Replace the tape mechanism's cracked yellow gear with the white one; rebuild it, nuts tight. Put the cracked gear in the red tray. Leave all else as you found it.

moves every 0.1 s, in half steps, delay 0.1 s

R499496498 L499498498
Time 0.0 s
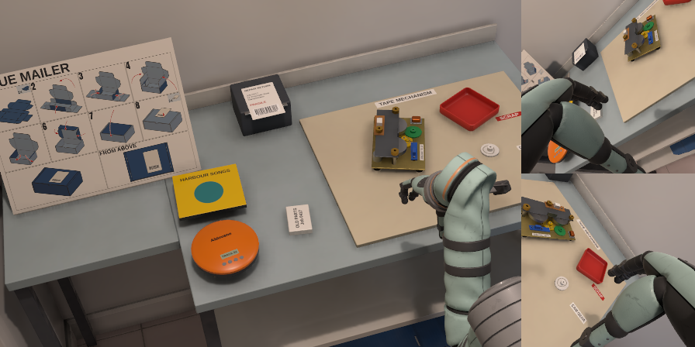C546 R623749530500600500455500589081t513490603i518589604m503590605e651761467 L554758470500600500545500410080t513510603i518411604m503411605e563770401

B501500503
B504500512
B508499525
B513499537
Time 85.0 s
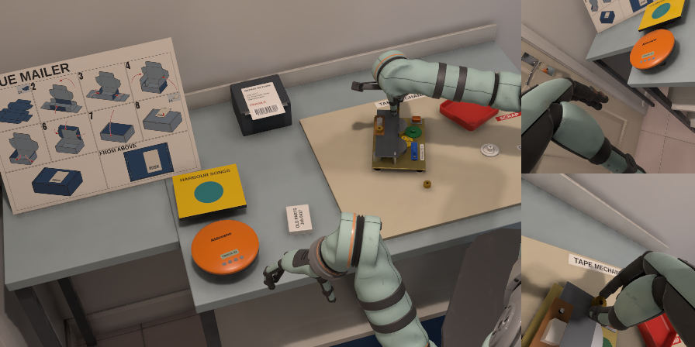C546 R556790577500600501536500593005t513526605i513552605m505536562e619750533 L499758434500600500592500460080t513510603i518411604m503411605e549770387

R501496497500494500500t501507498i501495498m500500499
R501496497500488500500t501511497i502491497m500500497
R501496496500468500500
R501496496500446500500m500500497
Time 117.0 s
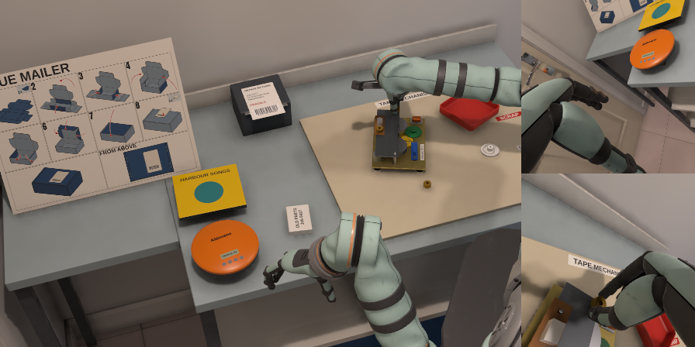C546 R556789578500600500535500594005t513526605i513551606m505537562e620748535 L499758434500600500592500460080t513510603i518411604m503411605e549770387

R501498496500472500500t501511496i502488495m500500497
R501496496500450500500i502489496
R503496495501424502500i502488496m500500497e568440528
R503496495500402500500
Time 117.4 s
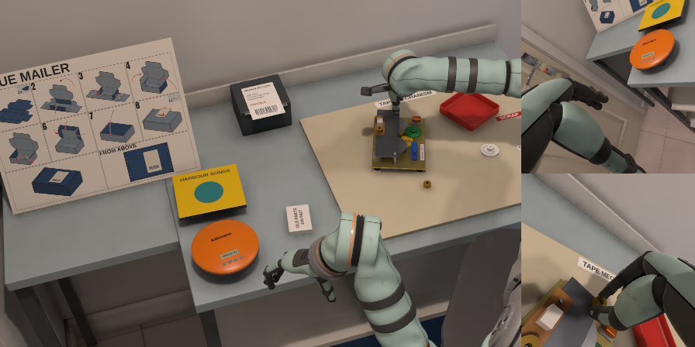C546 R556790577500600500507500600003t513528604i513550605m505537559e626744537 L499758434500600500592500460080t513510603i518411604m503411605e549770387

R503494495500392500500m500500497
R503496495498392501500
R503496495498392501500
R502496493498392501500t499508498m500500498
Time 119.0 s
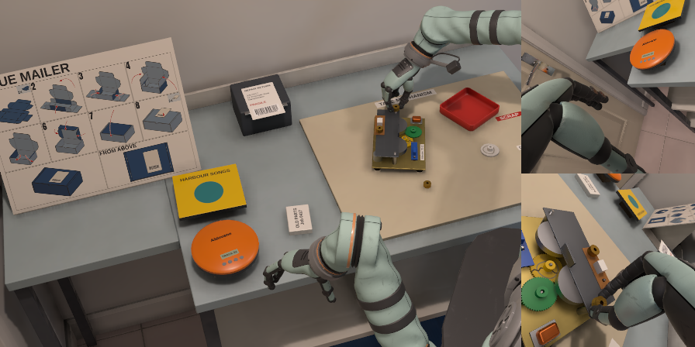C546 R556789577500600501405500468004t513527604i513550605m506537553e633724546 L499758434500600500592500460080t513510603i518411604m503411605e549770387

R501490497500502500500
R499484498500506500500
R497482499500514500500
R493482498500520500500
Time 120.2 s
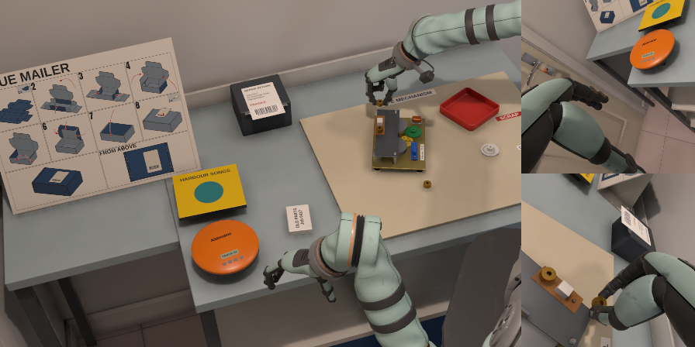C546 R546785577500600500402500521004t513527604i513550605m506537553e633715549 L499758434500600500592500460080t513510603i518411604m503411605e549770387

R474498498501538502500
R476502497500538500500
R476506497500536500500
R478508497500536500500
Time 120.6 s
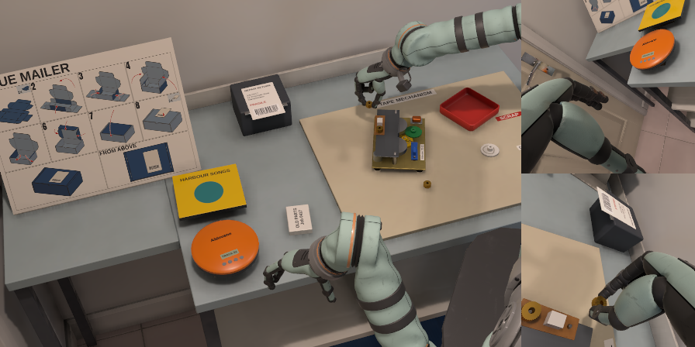C546 R540786578500600500412500547004t513527604i513550605m506537553e629717549 L499758434500600500592500460080t513510603i518411604m503411605e549770387

R480512498500538500500
R484516497500538500500
R487518498501538502500
R489518497503538501500
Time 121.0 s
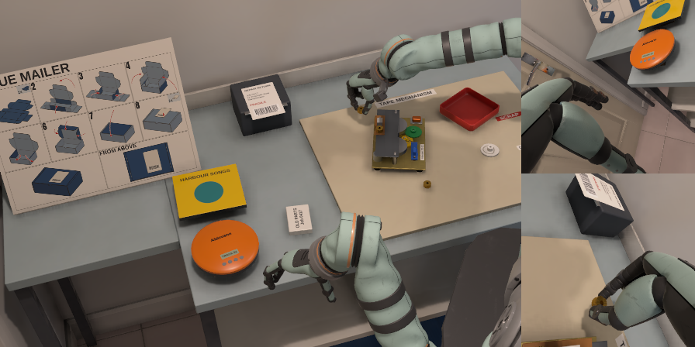C546 R536789578500600499429500570004t513527604i513550605m506537553e623725548 L499758434500600500592500460080t513510603i518411604m503411605e549770387

R493520498502536499500
R495522497500536500500
R497522497500536500500
R497522497500536500500
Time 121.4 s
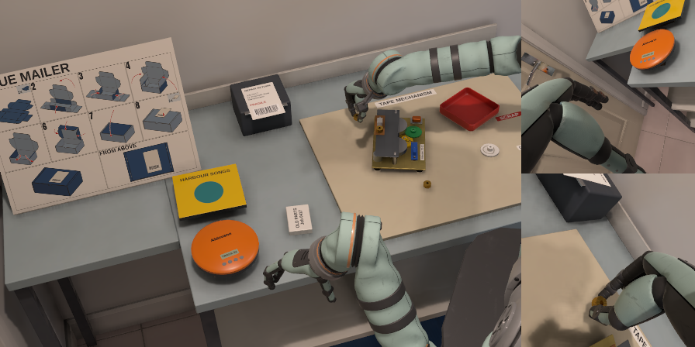C546 R534795578500600500451500587004t513527604i513550605m506537553e618732545 L499758434500600500592500460080t513510603i518411604m503411605e549770387

R499518496500530500500
R499512496502522499500
R501508497502516499500
R501506497500510500500
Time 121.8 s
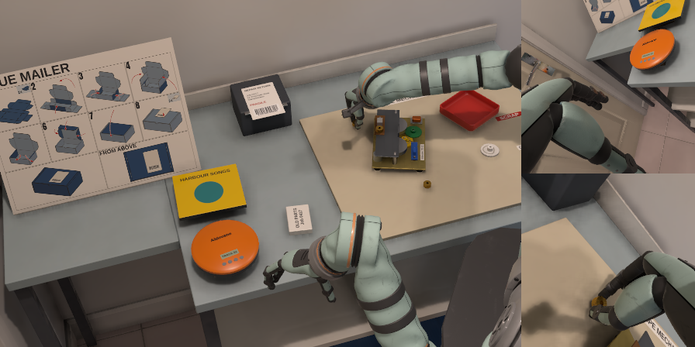C546 R533799578500600500470500595004t513527604i513550605m506537553e613738541 L499758434500600500592500460080t513510603i518411604m503411605e549770387

R501506497
R501506497
hold
R501498497
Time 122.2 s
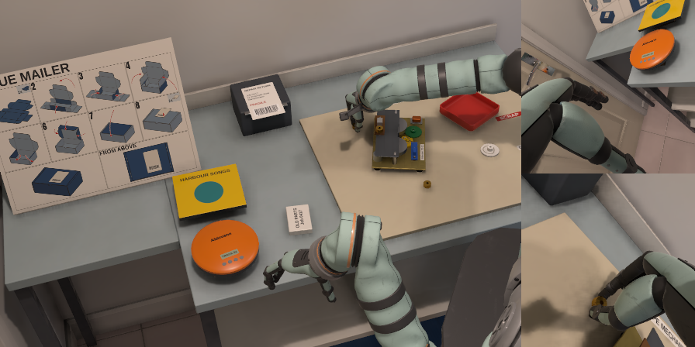C546 R533801578500600500473500596004t513527604i513550605m506537553e612740540 L499758434500600500592500460080t513510603i518411604m503411605e549770387

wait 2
Rt500508498i501492498
Rt500502499i500498499
Rt500499500i500501500
Rt500499500i500502500
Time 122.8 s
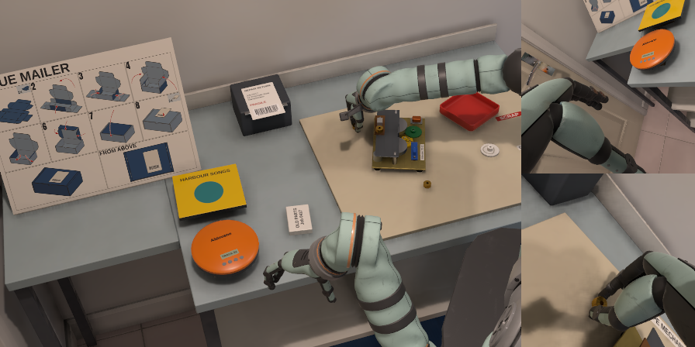C546 R533801578500600500473500596005t512526604i513550605m506537553e612740540 L499758434500600500592500460080t513510603i518411604m503411605e549770387

Rt501498500i500502500
Rt500498500i499503500
Rt500496500i499507500m500500502
Rt500496500i499508500
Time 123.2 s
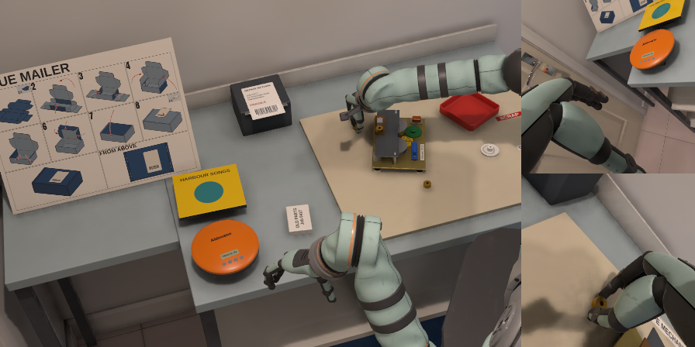C546 R533801578500600500473500596007t513524604i513551605m506537553e612740540 L499758434500600500592500460080t513510603i518411604m503411605e549770387

Rt500495500i500507500m500499506
Ri500505500m500500504
R501496497
R501490497t500501500i500501500m500500504
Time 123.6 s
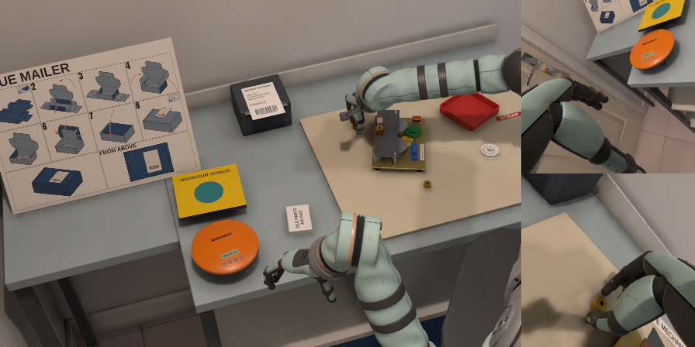C546 R533801578500600500473500596015t513520604i513558605m506537558e612740540 L499758434500600500592500460080t513510603i518411604m503411605e549770387

R501482497t500505500i500498500
R501474497500496500500t501510498i501493499m500500501
R501464497502492499500t501512497i501490498m500500497
R504448492501486502500t500499500i500501500m500500501
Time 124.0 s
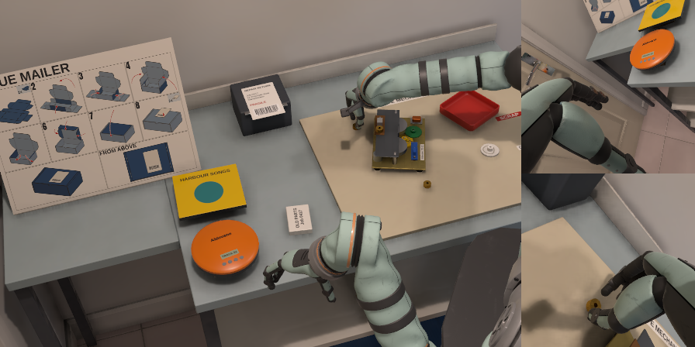C546 R534798578500600500471500596007t513526604i513555605m506536561e612739541 L499758434500600500592500460080t513510603i518411604m503411605e549770387

R510436486501480502500t499494501i499503501
R523434467500474500500m500500502
R536442450499470498500m499500501
R544468441499472498500
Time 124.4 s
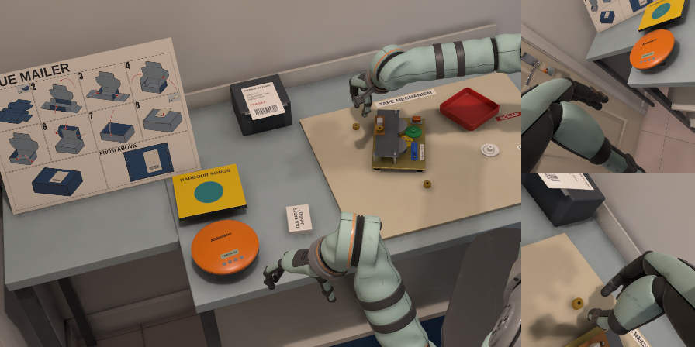C546 R537785573500600500455499590011t512523604i513557605m506536562e620732545 L499758434500600500592500460080t513510603i518411604m503411605e549770387

R542496442498476501500
R530512456498482501500
R517516475500486500500
R507510489
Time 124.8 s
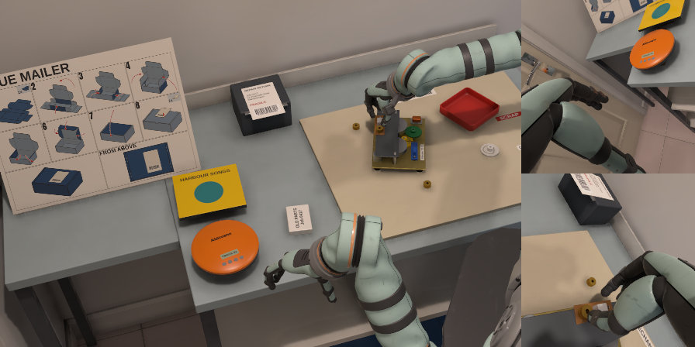C546 R544785563500600500441499581012t512522604i513557605m505536562e631727545 L499758434500600500592500460080t513510603i518411604m503411605e549770387

R503502495
hold
hold
R502504499
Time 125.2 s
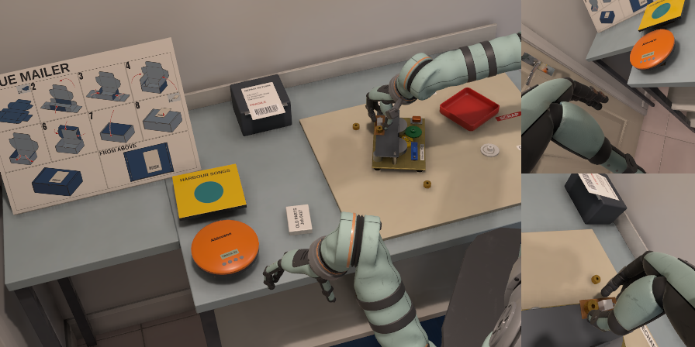C546 R545786562500600500440500580012t512522604i513557605m505536562e633727545 L499758434500600500592500460080t513510603i518411604m503411605e549770387

R502514499
R501516497499500498500
R501510497
R501504497500500500500
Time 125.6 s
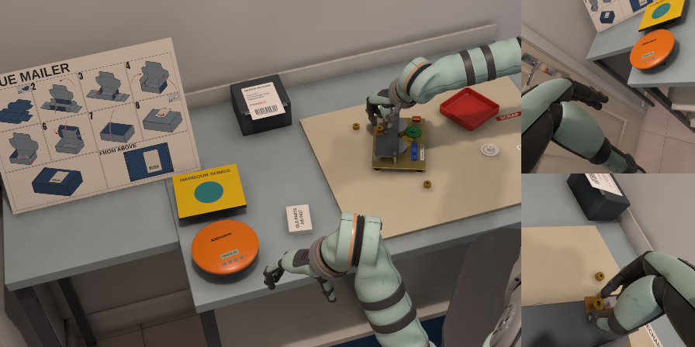C546 R545789562500600500440500580012t512522604i513557605m505536562e632729544 L499758434500600500592500460080t513510603i518411604m503411605e549770387

hold
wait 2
Rt500504500i500496500
hold
R500496500500498500500i500495500
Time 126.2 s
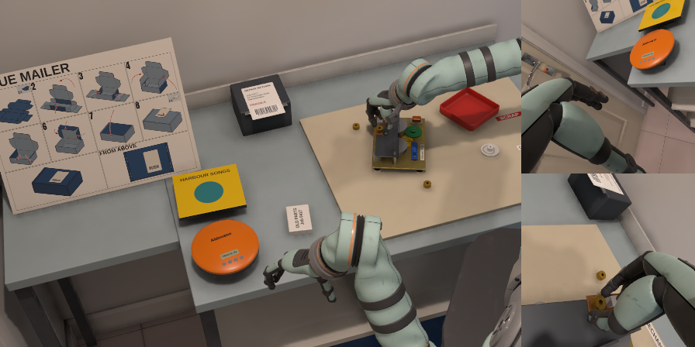C546 R545790562500600500440500580011t512523604i513556605m505536562e632729544 L499758434500600500592500460080t513510603i518411604m503411605e549770387

R500496500500496500500t500503500i500495500
R501496497500496500500t500499500i500495500
R501496497500492500500
R501496497500486500500t501505499i501494498e504482507
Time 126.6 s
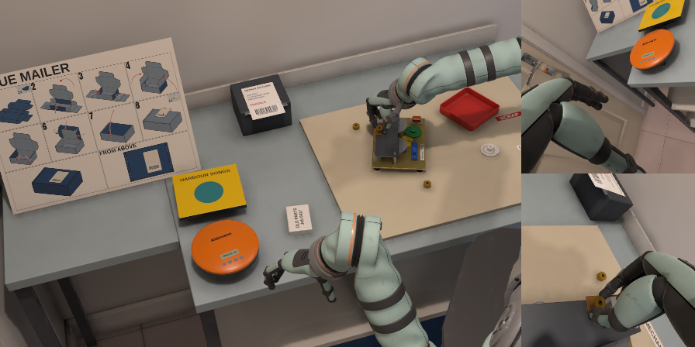C546 R545790562500600500438501578006t512525604i513551606m505536562e632729544 L499758434500600500592500460080t513510603i518411604m503411605e549770387

R503496497500480500500t501512497i502489496m501500498
R501496497501470502500m501500497
R501496497501464502500i502489496
R503496497500460500500t501511497i502488496m500500497
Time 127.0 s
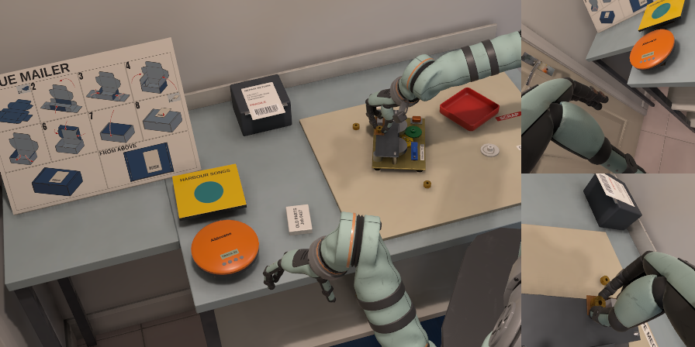C546 R545790562500600500426500567004t513527604i513550605m505536561e634724546 L499758434500600500592500460080t513510603i518411604m503411605e549770387

R503496495500454500500t501512496i502487495m500500497
R503496495500448500500t500512496i502485494
R503496495497442499500t500513495i503483493m500500497
R503496497497438499500t500513496
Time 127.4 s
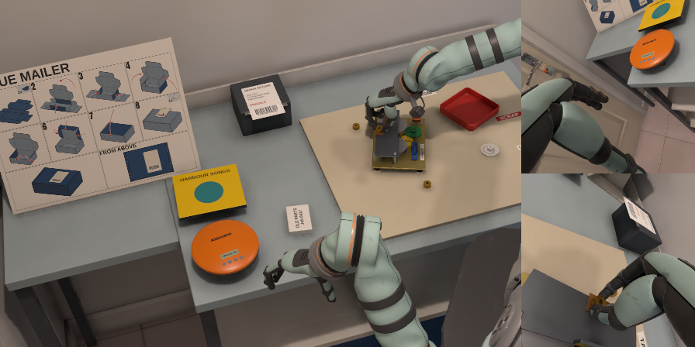C546 R545790562500600500408500538003t514528604i513550605m506536557e634717548 L499758434500600500592500460080t513510603i518411604m503411605e549770387

R504496499500434500500i503483494m500500497
R504496499500428500500
R501496497500416500500
R501496497499414503500i503483493m500501499
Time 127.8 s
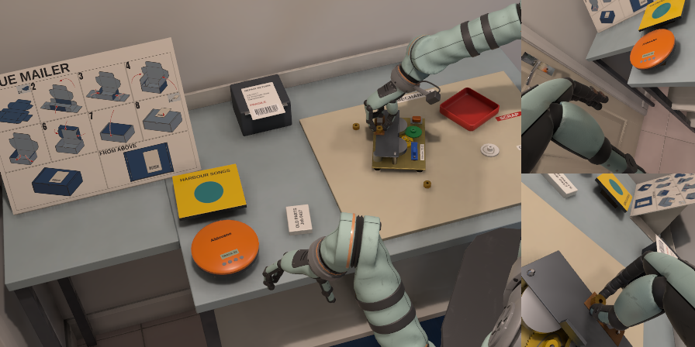C546 R545790562501600500401501489002t514529604i513551606m506536554e631713550 L499758434500600500592500460080t513510603i518411604m503411605e549770387

R501496496499432503500
R501496496498456501500
R501496496499478498500
hold
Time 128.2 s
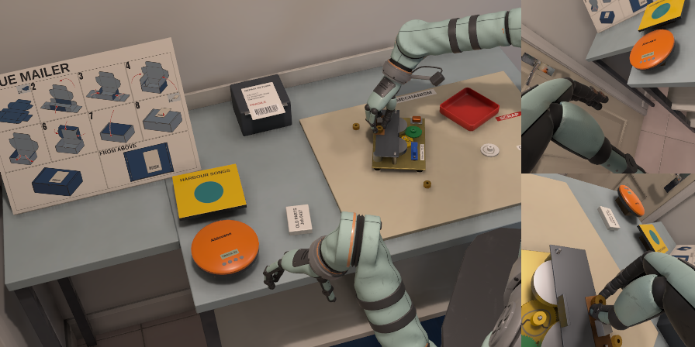C546 R545790562499600499418499442003t514528604i513550605m506537553e624721549 L499758435500600500592500460080t513510603i518411604m503411605e549770387

hold
R501496497500500500500
hold
Rt500509497i502489496
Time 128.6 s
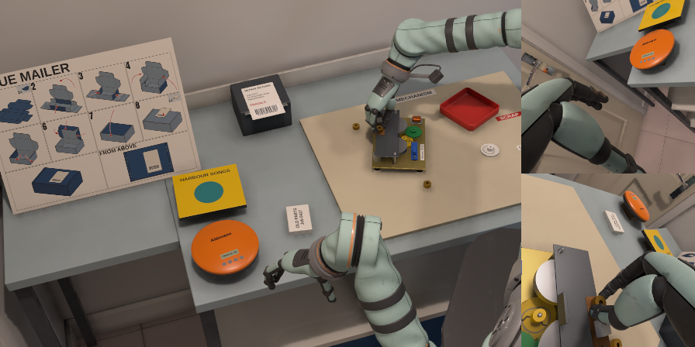C546 R545790562500600499420500440003t513528604i513550605m506537553e623722549 L499758434500600500592500460080t513510603i518411604m503411605e549770387

R501496497500504500500t500502499i501497499
R503496497500520500500t500499500i500501500
R504496499502556499500t500499500i500501500
R504498499502582499500t500498500i499502500
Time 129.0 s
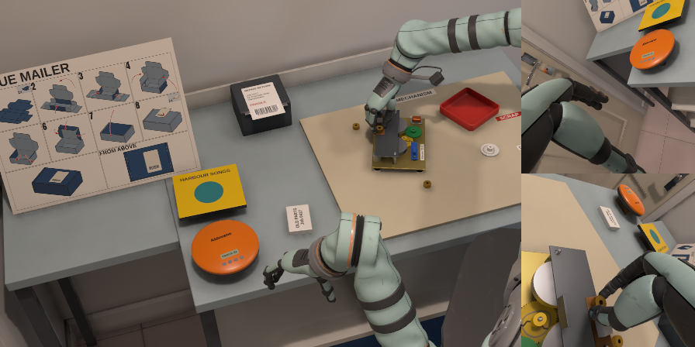C546 R545790562501600500413500450005t513527604i513552606m506537553e625721549 L499758434500600500592500460080t513510603i518411604m503411605e549770387

R503496497502582499500t500497500i500502500
R503496497501574502500t500498500
R500496494499572503500i500500499e515488499
R497498492498574501500e523544486
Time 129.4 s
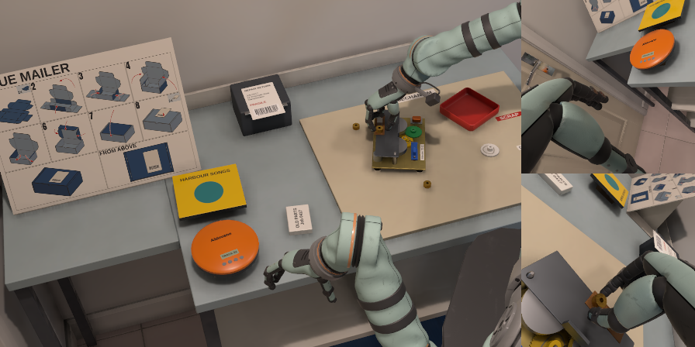C546 R546790562501600500400501508009t513524604i513555606m506537553e631711550 L499758434500600500592500460080t513510603i518411604m503411605e549770387

R499496498500578500500e523566480
R501494504503586501500i500501500m500500502
R499494503504594501500m500500503
R498494501503570501500m500499505
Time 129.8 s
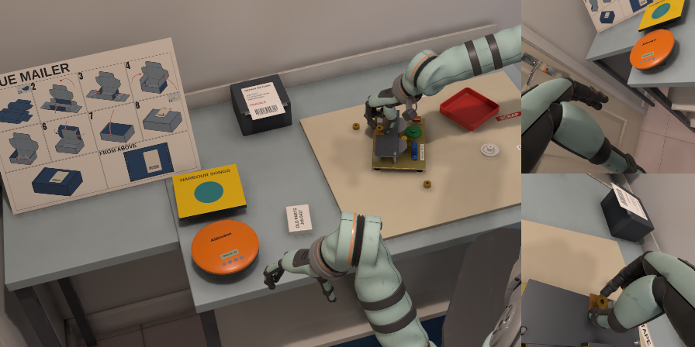C546 R545790562500600499423501564009t513524604i513555605m506537554e635722546 L499758434500600500592500460080t513510603i518411604m503411605e549770387

R500496500503530501500t500499500
R501498497502508499500m499500504
Rm499500504
Rm500499503
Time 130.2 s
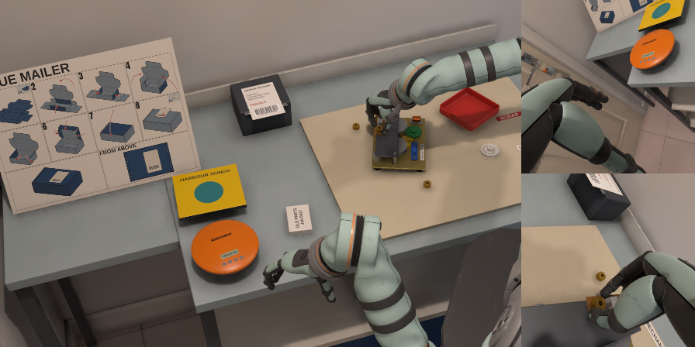C546 R545790562500600500440500580010t513524604i513555605m505537559e632729544 L499758434500600500592500460080t513510603i518411604m503411605e549770387

Rm500500503
Rt500504500i500496500
hold
R502498499500498500500
R502498499500496500500t499504500i500496500
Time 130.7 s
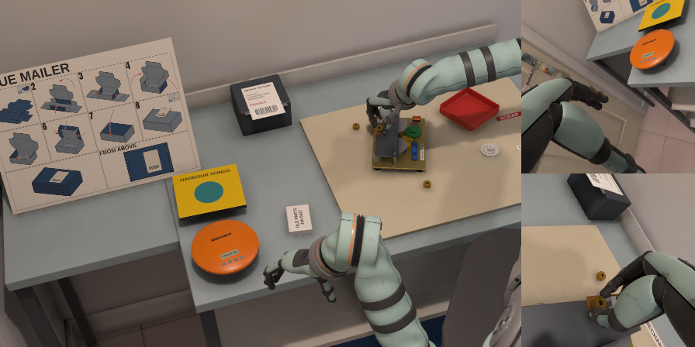C546 R545790562500600500440500580006t513526604i513553605m505536562e632729544 L499758434500600500592500460080t513510603i518411604m503411605e549770387

R501496497500496500500t499499500i500496500
R501496497500494500500t500501500i500499500
R501496497500478500500t501505498i501496498m500500499
R503496497500458500500t501510497i501492497m500500497
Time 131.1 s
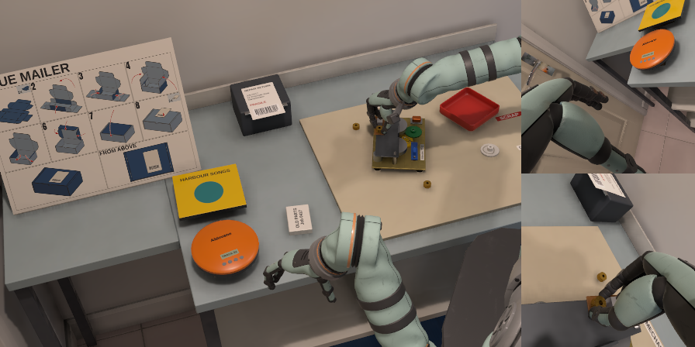C546 R545790562500600500437500578005t513526605i513551606m505536563e633728545 L499758434500600500592500460080t513510603i518411604m503411605e549770387

R503498495500436500500t501511497i502490497
R503498495499416498500m500500497
R503496495498412501500t500508498i502489497m500500497
R504496499498420501500
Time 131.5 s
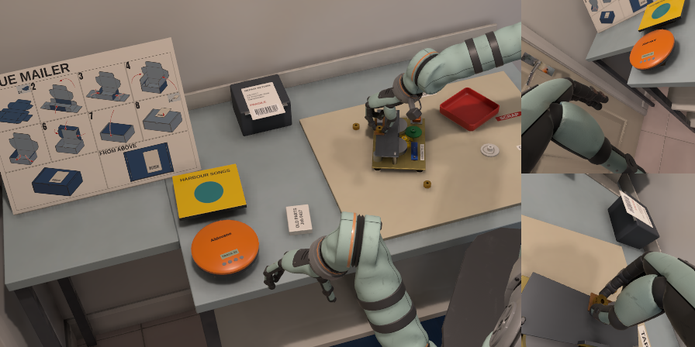C546 R545790562501600500409501541002t513529604i513552605m505537560e634718548 L499758434500600500592500460080t513510603i518411604m503411605e549770387

R503496501500426500500i501489496m500500497
R500496500500418500500e487548492
R501496497499406503500
R501496496499418503500m500500498
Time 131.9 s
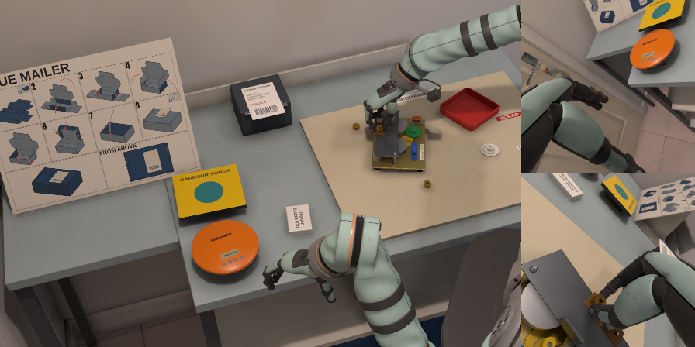C546 R545790562501600500402501482003t514528604i513551605m505537556e631716549 L499758434500600500592500460080t513510603i518411604m503411605e549770387

R499496496501442502500
R501496496500468500500
Rt499508497m500501498
R501496496
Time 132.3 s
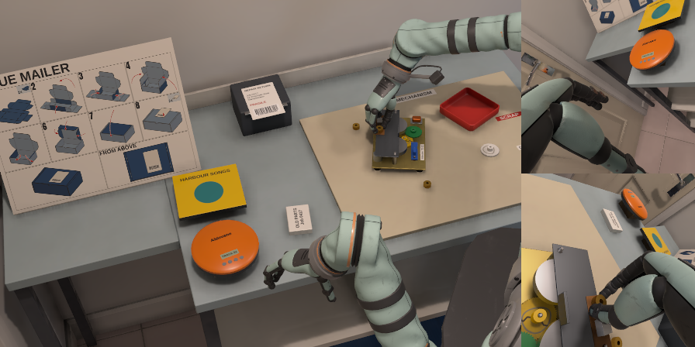C546 R545790562500600499420499440003t514528604i513551605m505537555e624724548 L499758435500600500592500460080t513510603i518411604m503411605e549770387

hold
Rt500508498i502491498
R501496497500502500500t500503499i500497499
R501496497500508500500t501500500i500501500
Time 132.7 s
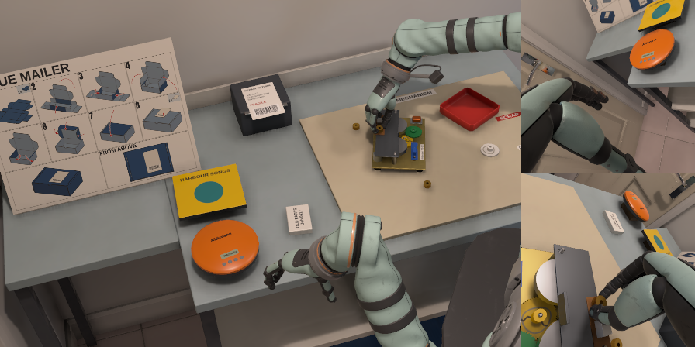C546 R545790562500600499420500440004t513528604i513551605m505538553e624724548 L499758434500600500592500460080t513510603i518411604m503411605e549770387

R501496497502540499500t500499500
R502496499502576499500t500498500i500502500
R504496499500588500500i500502500
R503496497500582500500
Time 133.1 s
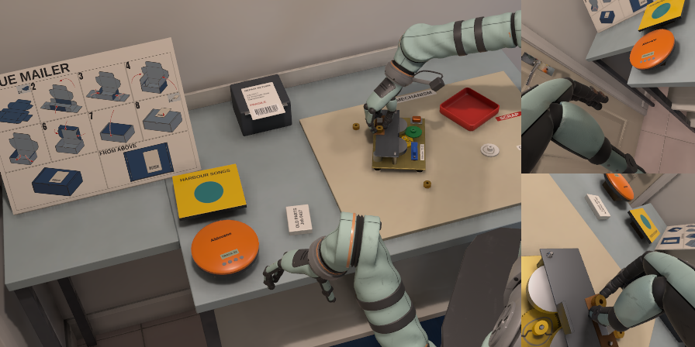C546 R545790562501600500406501467007t513526604i513553605m505538553e629720548 L499758434500600500592500460080t513510603i518411604m503411605e549770387

R502498493500576500500e513478502
R499498492500576500500e523536486
R499496496501582502500e524568477
R501494504503592501500t500499500m500499502
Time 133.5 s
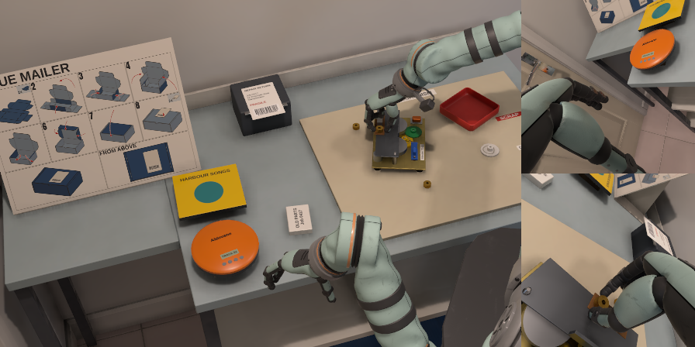C546 R545790561502600499403502525008t513525604i513554605m505538553e634717548 L499758434500600500592500460080t513510603i518411604m503411605e549770387

R499494504503598501500m500499503
R499494503503572501500
R500496500504532499500t500499500i500501500
Rm500500502
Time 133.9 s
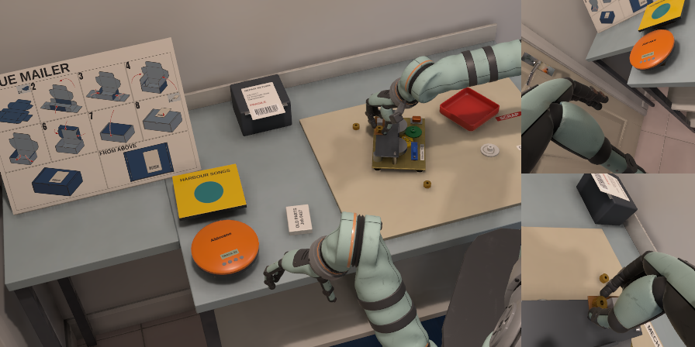C546 R545790562499600499437501578008t513525604i513554605m505537555e633731543 L499758434500600500592500460080t513510603i518411604m503411605e549770387

Rm500498504
hold
R501496497m500499503
Rt500503500i500497500m500502504
